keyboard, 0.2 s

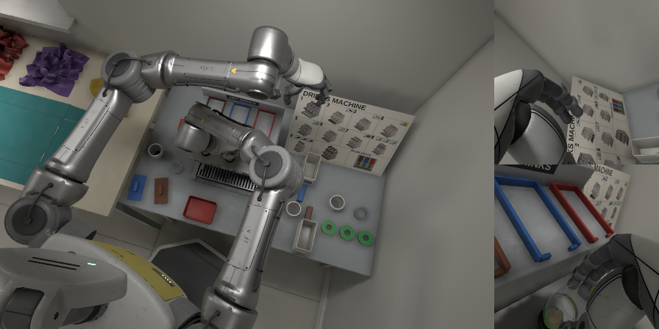R -68 1049 420, 0 100 0, 97 0 23, 39, tips 14 22 134, 25 78 135, 7 77 135, -11 47 60. L 153 752 448, 0 100 0, -99 0 -11, 67, tips 12 -9 134, 26 -92 136, 7 -93 135, -11 -44 71. Base. Camera 1271, 0 94 33, 100 0 0

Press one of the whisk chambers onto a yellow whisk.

R> f13 s2 x15 thumb 0 1 0 L> x1
